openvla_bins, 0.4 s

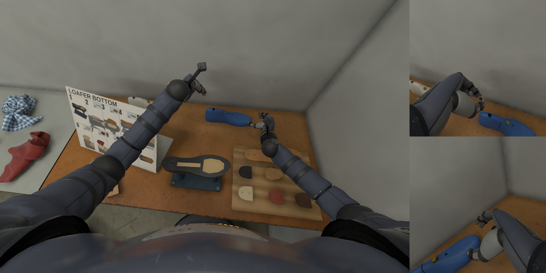R 246 -83 812, -46 -34 82, 84 -46 28, 60, tips 15 9 124, 24 85 126, 7 85 125, -10 40 66, -21 39 60. L -9 -202 718, 57 14 81, 45 77 -45, 2, tips 15 -34 124, 16 -57 125, 7 -45 63, -10 -43 56, -22 -42 51. Base. Camera 745, 0 -51 -86

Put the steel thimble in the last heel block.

128 128 128 128 128 128 161 128 128 128 128 128 128 128 128 128 128 128 128 128 128 128 161 150 186 128 128 128 0 128 128 128 128 128 128 128 128 128 128 128 128 128 128 128 128 128 128
